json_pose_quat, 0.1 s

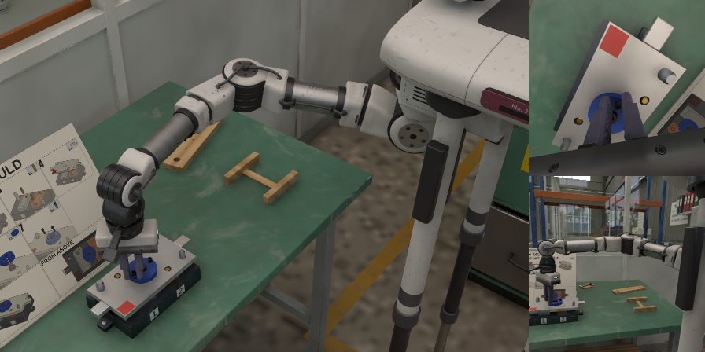R 536 539 890, 1 1 -100, 73 68 1, 14. Base. Camera -254 1119 1935, 48 -60 -64, -78 -62 0
{"arm": {"position": [0.536, 0.539, 0.890], "rotation": [0.001, 0.400, 0.916, 0.007], "gripper": 0.014}, "base": [0.000, 0.000, 0.000]}

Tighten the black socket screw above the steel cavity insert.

{"arm": {"rotation": [0.000, 0.360, 0.933, 0.007], "gripper": 0.000}}
